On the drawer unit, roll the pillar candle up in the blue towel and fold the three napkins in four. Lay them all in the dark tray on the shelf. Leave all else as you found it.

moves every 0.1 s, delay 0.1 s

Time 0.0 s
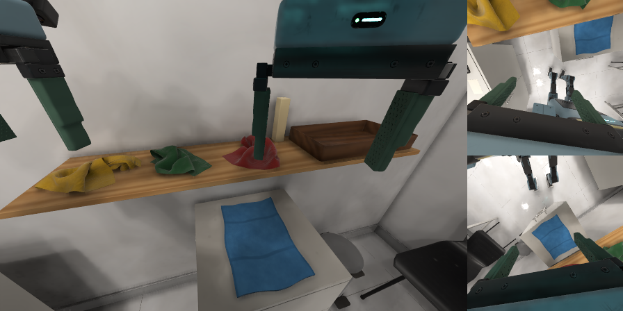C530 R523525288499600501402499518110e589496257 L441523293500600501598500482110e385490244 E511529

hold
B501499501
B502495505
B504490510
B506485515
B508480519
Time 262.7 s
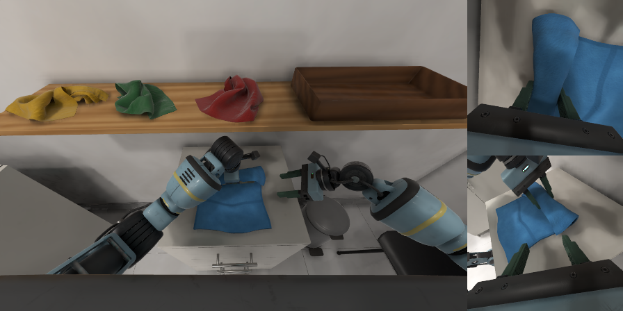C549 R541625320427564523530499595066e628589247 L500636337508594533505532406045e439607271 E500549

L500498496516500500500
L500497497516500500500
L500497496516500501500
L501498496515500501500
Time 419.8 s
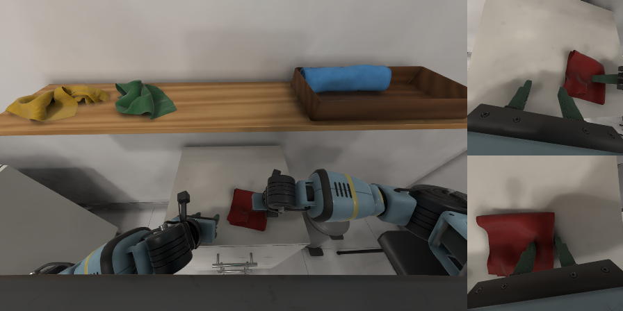C549 R527645307495598521600505501033e604582280 L478632295521582554598486483053e397611246 E500549

R495502500500500501494 L494495503492511492500
R495502500 L494495503492511493500
R496502500500500500494 L494495504492511493500
R496502500 L495495503492511492497
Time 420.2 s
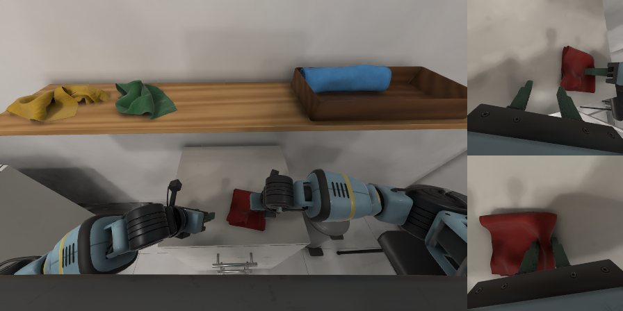C549 R525645307494598521600506501021e603583280 L476630297538584539591473470049e386603246 E500549

R497502500500500500494 L494495503492511492500
R497502500 L494494503491511492500
R496502500499500500495 L494494502491511492500
R496502500 L494495502492510493500
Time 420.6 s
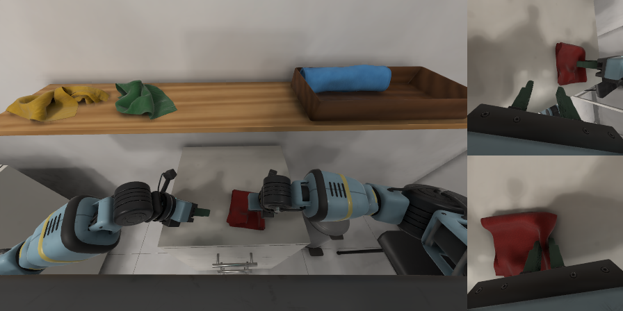C549 R524645307494598521600506501012e602583281 L474627298551583523583459461046e380597247 E500549

R498502500500500499497 L496497502495506496500
L499499500498502498497
R500502500500500500497 L500500500500500500500
hold
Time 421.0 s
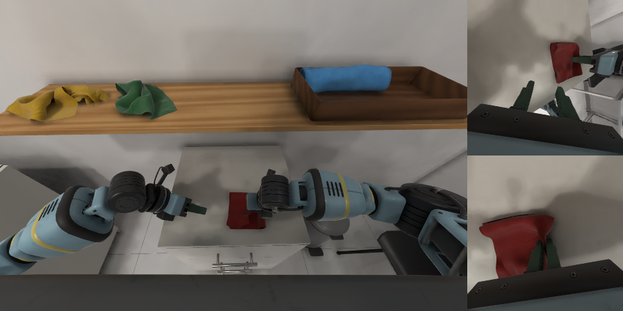C549 R523645307495598521600505501003e601583281 L472626298557581515577452458043e378594247 E500549

R500503500500500500497
hold
hold
R501502500500500500504
hold
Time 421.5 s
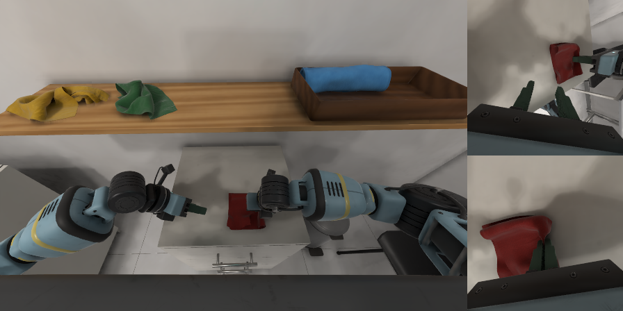C549 R523645307494598521600506501002e601583281 L472626298557581515578453458043e378594247 E500549

hold
hold
R499496499500500499500e498495504
R497489499
R496485499500500498500
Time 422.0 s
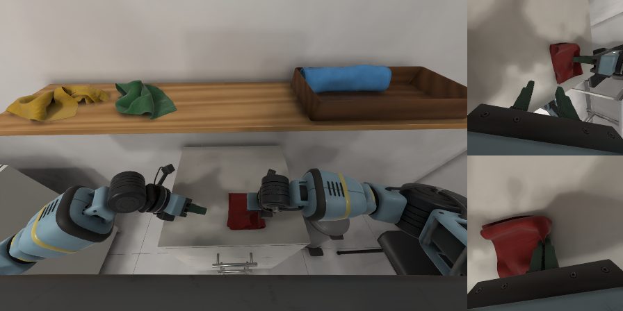C549 R523644307494598521600505501002e601583282 L472626298557581515578453458043e378594247 E500549

R496484499
R495482499500500499500
R493480499500500498500
R491479499
